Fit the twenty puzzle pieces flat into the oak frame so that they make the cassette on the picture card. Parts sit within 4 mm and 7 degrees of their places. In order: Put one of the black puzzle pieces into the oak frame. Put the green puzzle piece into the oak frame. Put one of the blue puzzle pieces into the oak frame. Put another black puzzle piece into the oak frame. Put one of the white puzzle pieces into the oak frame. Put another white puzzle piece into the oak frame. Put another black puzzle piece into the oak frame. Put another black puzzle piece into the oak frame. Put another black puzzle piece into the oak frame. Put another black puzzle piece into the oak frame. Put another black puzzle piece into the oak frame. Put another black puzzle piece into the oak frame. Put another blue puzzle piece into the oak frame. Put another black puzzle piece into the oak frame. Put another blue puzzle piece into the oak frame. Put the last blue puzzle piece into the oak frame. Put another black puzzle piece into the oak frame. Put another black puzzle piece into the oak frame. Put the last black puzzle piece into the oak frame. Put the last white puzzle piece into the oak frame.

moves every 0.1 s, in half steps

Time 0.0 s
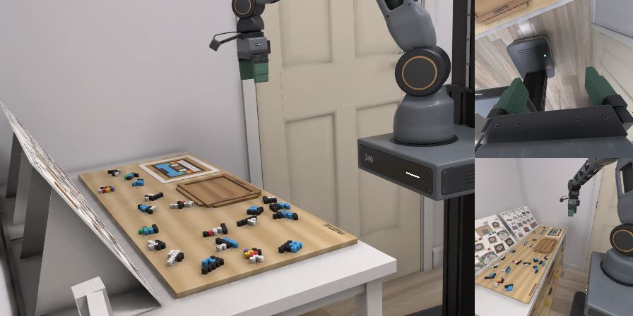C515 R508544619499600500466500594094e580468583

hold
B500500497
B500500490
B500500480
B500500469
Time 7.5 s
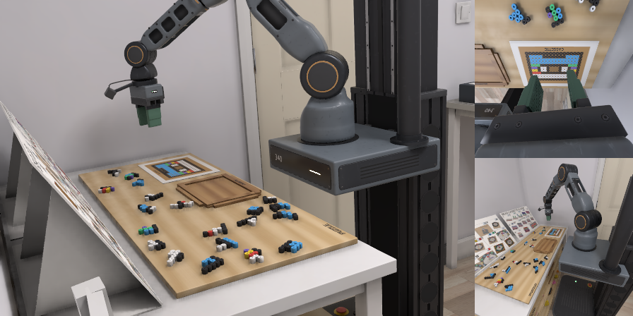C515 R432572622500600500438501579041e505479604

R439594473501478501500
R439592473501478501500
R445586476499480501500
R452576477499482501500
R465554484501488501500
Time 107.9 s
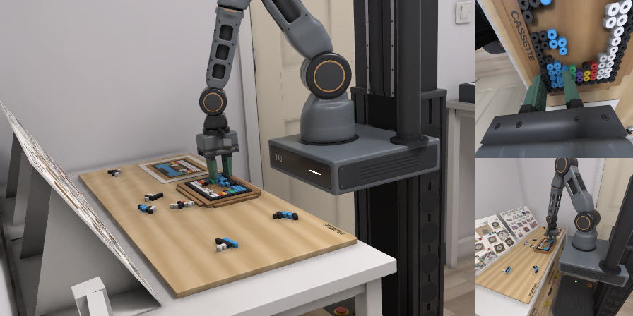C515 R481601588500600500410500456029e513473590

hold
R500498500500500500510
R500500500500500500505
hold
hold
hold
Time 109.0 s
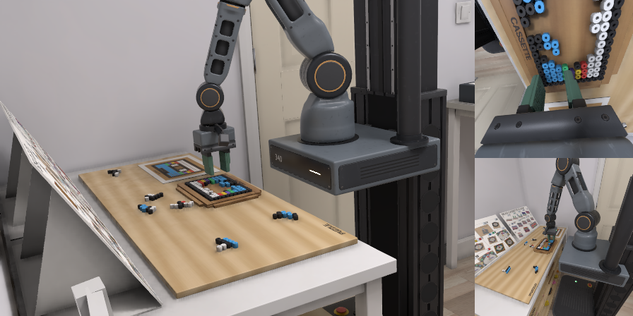C515 R478597585500600500411499454037e516471589

R432488423500482500500
R417494405500476500500
R413498398500476500500
R413500398500476500500
R411500399499476501500
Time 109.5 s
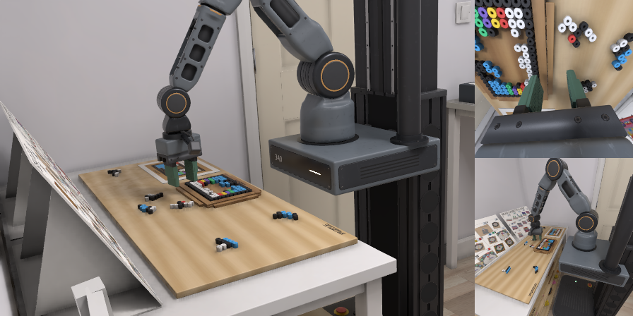C515 R459595563500600500421500439041e507478577

R416504403499478501500
R425508413499480501500
R441514432499484501500
R461522455497490500500
R477520477
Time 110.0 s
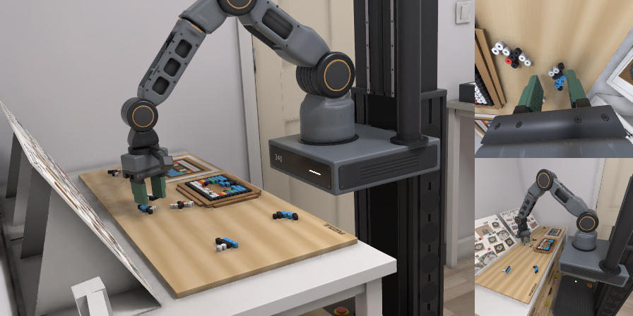C515 R442599542500600499432499426041e498489567

R492512491500498500500
hold
hold
hold
R499512501
R501522501500500500482
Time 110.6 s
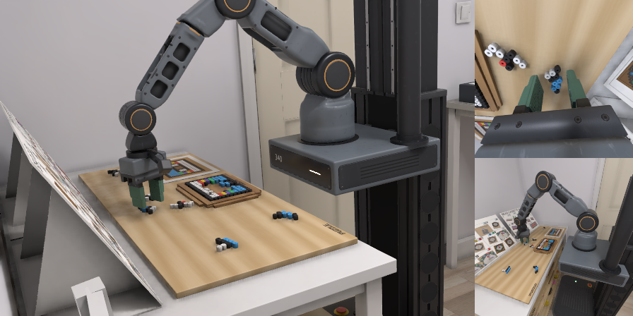C515 R441600541500600500433499426041e496491566

R501520501
hold
hold
hold
hold
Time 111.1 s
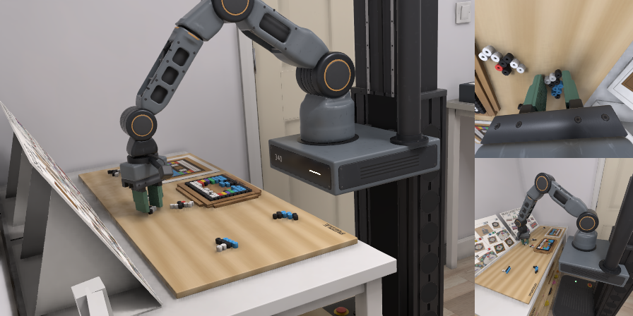C515 R442603542500600500433500426028e495492566

R500498500
R500484500500500500494
R500470500500502500500
R506466506500512500500
R514474514500528500500
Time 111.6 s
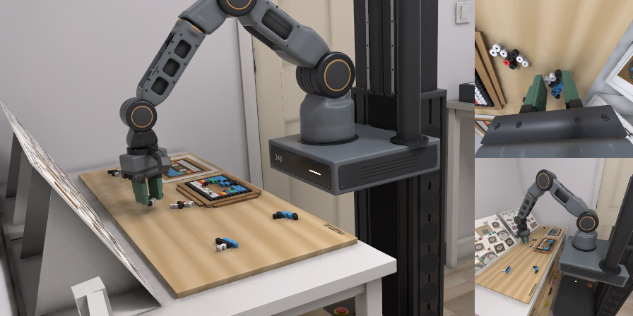C515 R442597542500600500428499430028e498490567

R528484528500554500500
R539490540500576500500
R546494547500586500500
R546498547500590500500
R546500547500590500500
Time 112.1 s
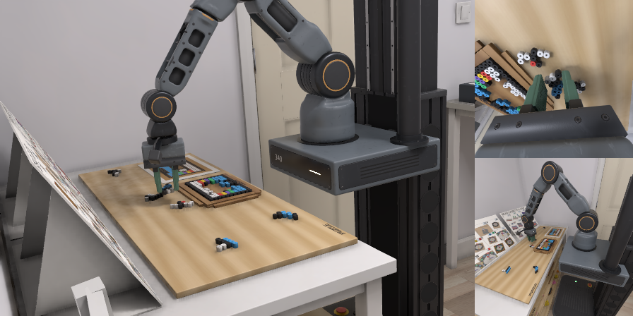C515 R452596552499600499401499485028e504482572

R546500547501590499500
R546498547500590497500
R546500547500590500500
R546500547500590500500
R546500547500590500500
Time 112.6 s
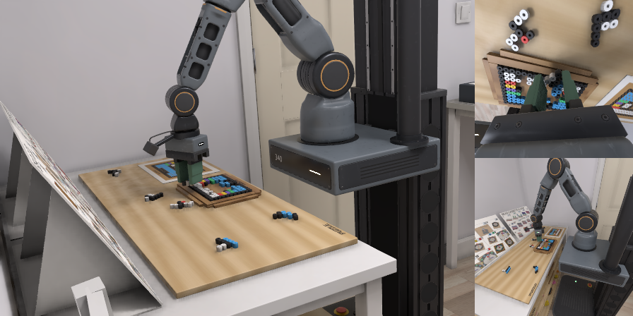C515 R464596564499600500421500562028e510476578

R546500547500590500500
R546500547500588500500
R542502543501582499500
R537506537501574499500
R527512527500554500500
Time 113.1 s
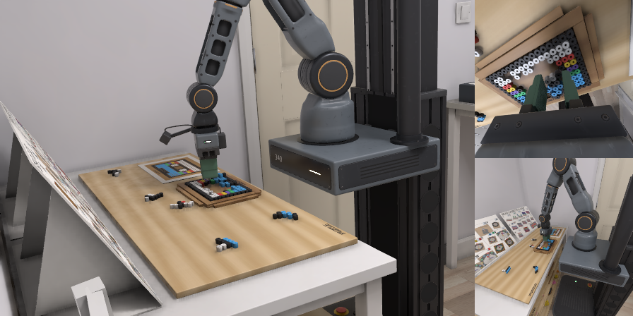C515 R476596576499600500491500600028e515472584

R517516517500532500500
R507512507500516500500
hold
hold
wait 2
R501500501
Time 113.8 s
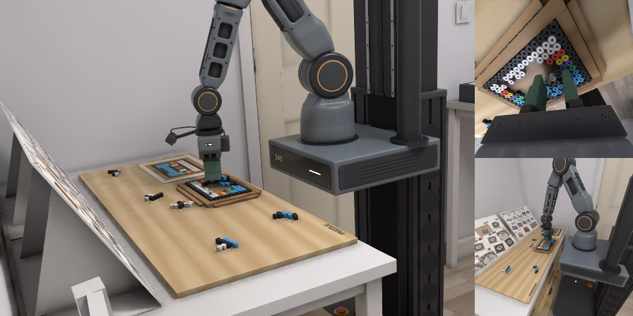C515 R477598578499600500501500600028e514472584

R501504501
R500506500
R500510500
R500510500
R500508500
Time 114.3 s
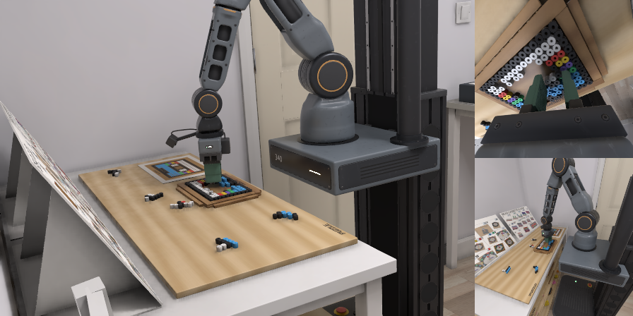C515 R477600578499600500501500600028e512473584

hold
hold
hold
R500500500500500500510
R500500500500500500505
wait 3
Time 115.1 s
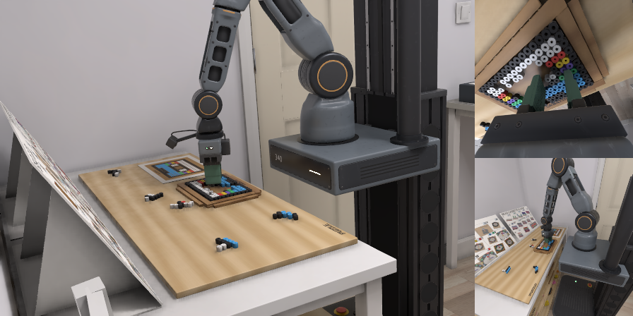C515 R477601578499600500501500600033e512474584

hold
R500498500
R500490500
R500482494500496500518
R502478479500484500500
R504482453500468500500
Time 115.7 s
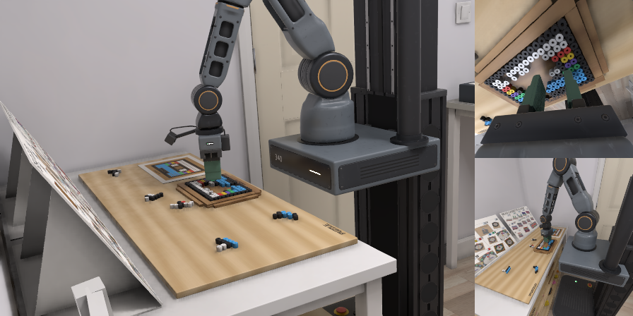C515 R477597575499600500494500600033e515472584

R507486417501444499500
R509492390501424499500
R509496378499416499500
R509500378499416499500
R510500377499416499500
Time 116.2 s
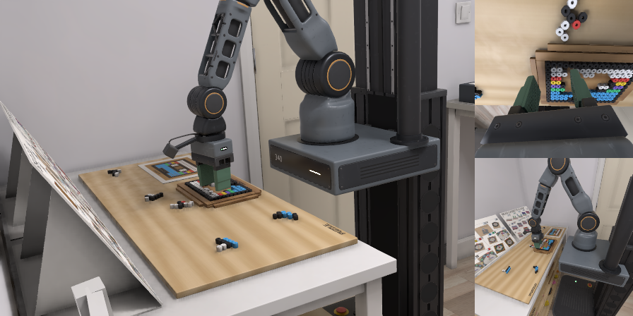C515 R480595549500600500438500578051e517473571

R509502376499416499500
R509502376497416500500
R509500376497414500500
R510500377499414499500
R510500377500416500500
